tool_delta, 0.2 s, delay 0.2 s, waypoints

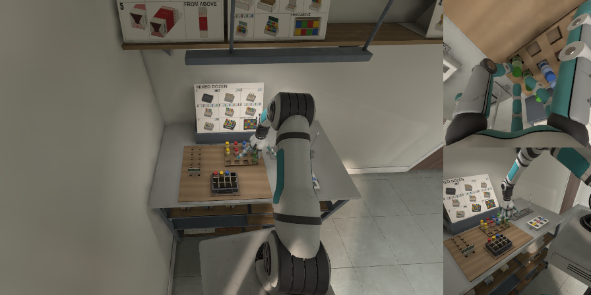R 204 854 673, -1 100 0, -5 0 100, 33, tips 0 -25 147, 111 -36 131, 14 20 147, -14 20 147, -111 -36 131. Base. Camera 961, 0 77 64, 100 0 0

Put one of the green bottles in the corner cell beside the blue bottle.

R497501507499501500499t500499500i503499497m500500500r500500500l497499497 B500499500
